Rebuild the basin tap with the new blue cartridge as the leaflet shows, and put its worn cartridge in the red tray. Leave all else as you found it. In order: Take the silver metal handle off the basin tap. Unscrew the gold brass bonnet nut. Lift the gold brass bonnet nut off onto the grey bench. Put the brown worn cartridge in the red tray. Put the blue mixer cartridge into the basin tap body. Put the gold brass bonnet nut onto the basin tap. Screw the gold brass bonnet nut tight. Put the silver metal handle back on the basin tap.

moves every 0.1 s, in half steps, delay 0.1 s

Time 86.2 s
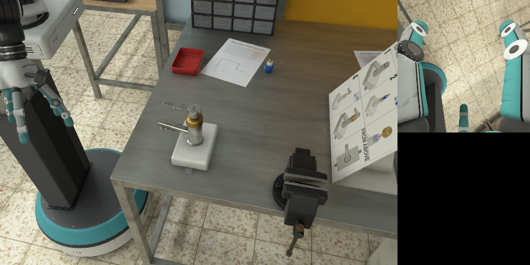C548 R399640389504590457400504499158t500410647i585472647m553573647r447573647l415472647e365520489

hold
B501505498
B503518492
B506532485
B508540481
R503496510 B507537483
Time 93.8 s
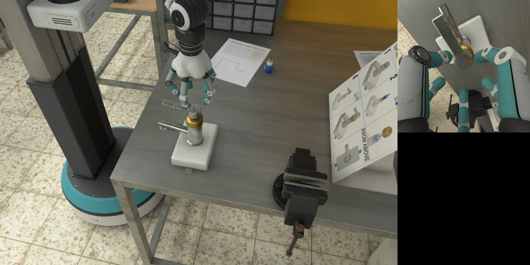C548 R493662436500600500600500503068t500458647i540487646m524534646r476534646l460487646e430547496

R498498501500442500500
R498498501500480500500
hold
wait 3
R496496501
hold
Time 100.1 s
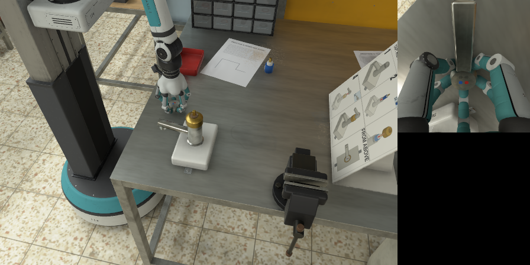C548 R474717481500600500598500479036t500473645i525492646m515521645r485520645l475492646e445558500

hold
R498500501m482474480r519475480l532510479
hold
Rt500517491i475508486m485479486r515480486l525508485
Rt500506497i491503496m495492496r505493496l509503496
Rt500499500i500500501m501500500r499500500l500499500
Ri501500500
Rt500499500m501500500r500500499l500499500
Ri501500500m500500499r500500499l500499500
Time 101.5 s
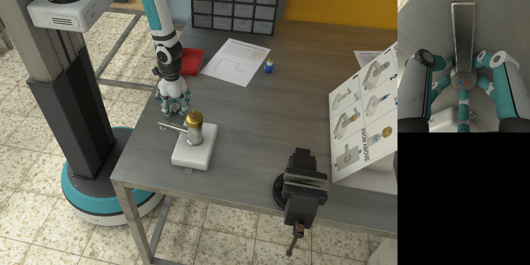C548 R474719481500600500598500479052t500465646i532490645m519527645r480527646l468490646e446560500

Rt500494500m505507501
R497498500t500498501i504499501m503504501l498499501
R498484501t500502501i498500501m500500501l503501501
R498464501500502500500t500504500
R497444500500508500500i496501500m498497500l505502500
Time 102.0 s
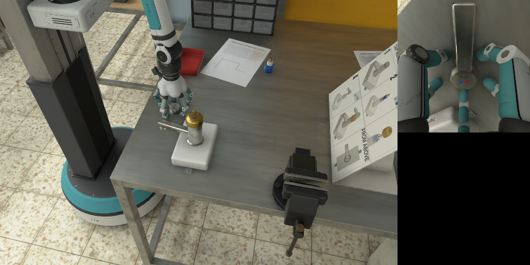C548 R474718481500600500598500479070t500456647i543486647m526536647r477533646l456485647e445559500

R498430497500514500500t500504499i497501499m498497499r501498499l503501499
R502422493500524500500t500501500i498501500m499499500r499501500l503501500
R503418488500532500500
R507418477500534500500
R513420467500536500500t500499500
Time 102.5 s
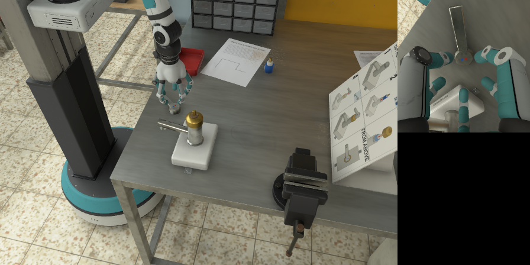C548 R474699480500600499592500462065t500460646i539487647m524533647r476533646l461487647e436545506

R517426459500536500500
R521434451500536500500
R522442443503536500500
R525448438503536500500
R528458431500536500500
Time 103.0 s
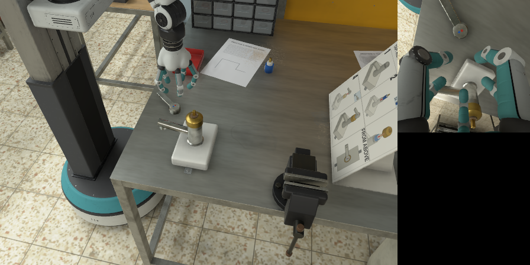C548 R479680468500600500574500433066t500459647i539487647m524533647r476533646l461487647e427539507

R529466430498534501500
R530472427500534500500
R531480426499536498500
R530488427499534498500
R527496434500530500500
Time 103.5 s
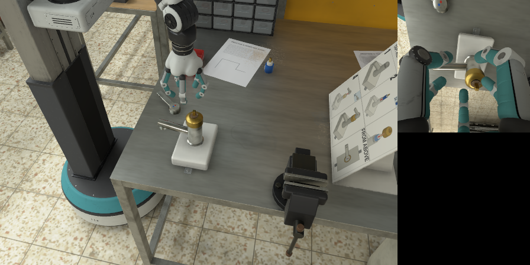C548 R488671448500600500547500412066t500459647i539487647m524533647r476533646l461487647e429543500

R520506447498524501500
R513514465497518500500
R507524482499510498500
R501534494
R498544501
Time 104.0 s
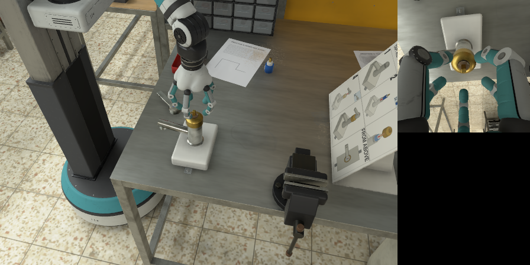C548 R493674435500600500528500404066t500459647i539487647m524533647r476533646l461487647e433552493

R498548501
R498544501
R498532501
R497516502
hold
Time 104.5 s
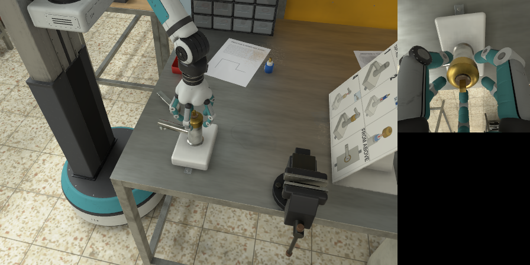C548 R493686435500600500528500404066t500459647i539487647m524533647r476533646l461487647e437558490

hold
hold
R498498501500498500500t500502500i498501500m499498500r501499500l502501500
R498498501500496500500t500505500i495502500m497496500r503496500l505502500
R498498501500494500500m497496500r505494500
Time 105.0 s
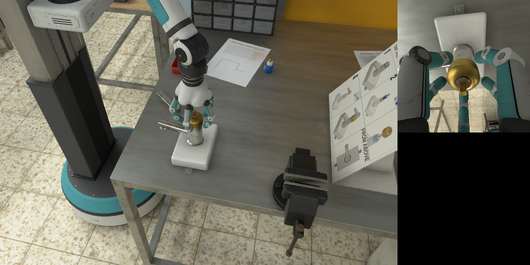C548 R493686435500600500529500404065t500460647i538488647m524532647r476533646l462488647e437558490

R498498501500492500500t500505500i495501500m497496500r503496500l505502500
R498498501500492500500t500505500i495501500m497496500r503496500l505501500
R498498501500486500500t500505500m497496500r502496500l504501500
R498498501500452500500t500506497i490503496m494492496r506492496l510503496
R498498501499418498500t500515493i478507489m487482489r514481490l523508489
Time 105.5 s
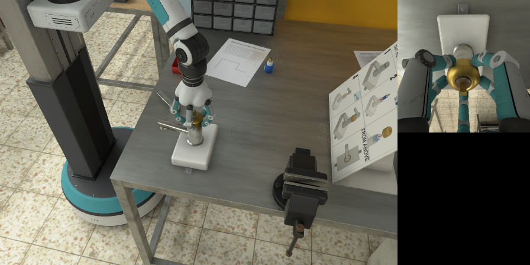C548 R493686435500600500542500409052t500466647i532490647m519527647r480527647l467489647e437558490

R498498501499402498500t500520490i473509485m484477485r517477485l528510484
R498496501500398500500t500519491l527510485
R498496501500396500500t500519491i473508486m484478486r517477486l528511485
R500496500500398500500t500520491i472509485r517476485l529511484
R500496500500398500500t500520490m483477485
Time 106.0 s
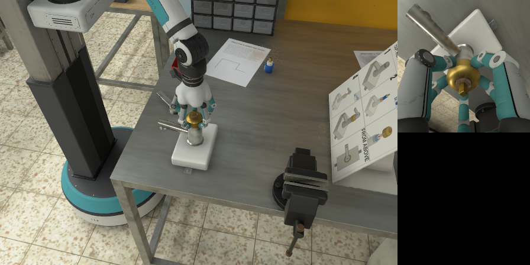C548 R493687435500600500598500480048t500468645i530490646m519525645r481526645l469489646e437558490

R500496500500398500500i472509484
R500496500500398500500
R500496500499398498500
R500496500499398498500
R500496500500398500500t500521490i471509484m482477484r517475484l529511483
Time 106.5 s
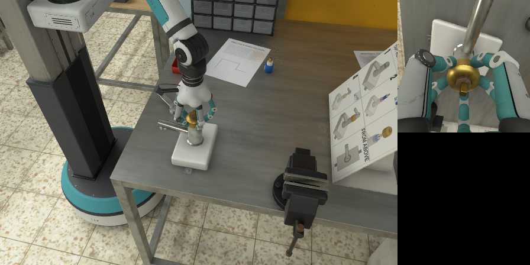C548 R493687436500600500572500569048t500468645i530490645m519525645r482526645l470490646e437558490

R500496500500398500500
R500496500500398500500
R500496500500398500500
R500496500499396498500
R500496500499410498500
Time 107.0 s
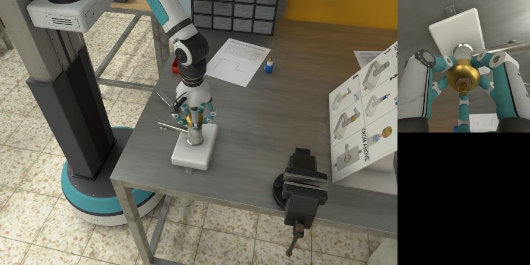C548 R493687435500600500484500599048t500468645i530490645m519525645r482526645l470490646e437558490

R500496500500450500500
R500496500500484500500
hold
hold
R500496500500504500500t500513494i480506491m488484491r511482491l520508491
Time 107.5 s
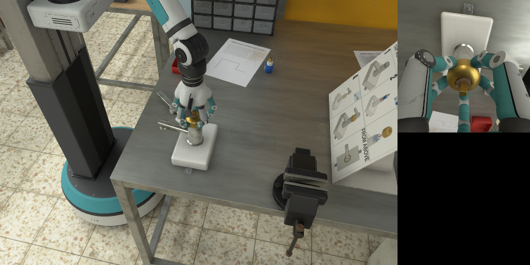C548 R493687435500600500452500588048t500468645i530490645m519525645r482526645l470490646e437558490

R500496500500508500500t500503499i495501499m497496499r503496499l505502499
R500496500499508498500t500499500i501500500m500501500r499500500l500499500
R500496500499508498500l500499500
R500498500500510500500t500499499m500500499r499500499l500499499
R500498500500516500500i500500499m499500499l499499499
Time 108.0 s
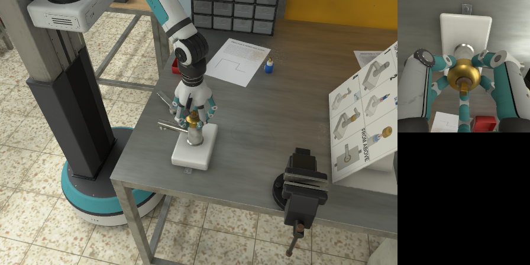C548 R493686435500600500457500590052t500466645i532490646m521528646r480529646l468490646e437558490

R498498501500550500500t500498500i501499499m500501499r499501499l498499499
R498498501500586500500l498499500
R500498503500600500500i501500500
R498498504500604500500m499500500
R497498502500604500500
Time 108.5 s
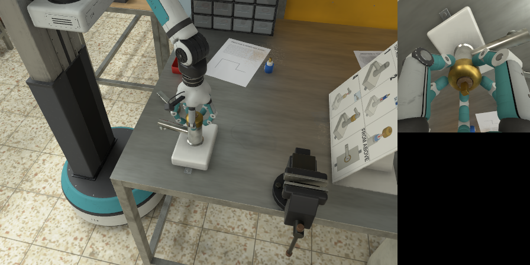C548 R493686435500600500521500598055t500465645i534488646m522529645r479529645l466489646e437558490

R498498501500604500500
R498498501500604500500
R498498501500604500500
R498498501500604500500t500501500
R498498501500604500500t500501500
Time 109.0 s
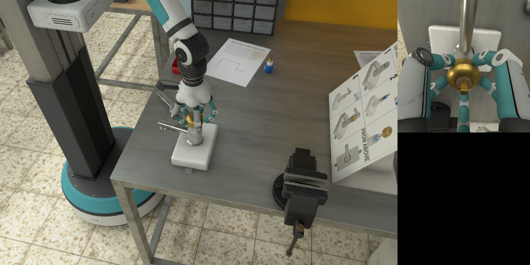C548 R493686435500600500593500536055t500464645i534489646m521529645r479529645l466488646e437558490

R498498501500604500500
R498498501500604500500
R498498501500604500500
R498498501500604500500
R498498501500604500500
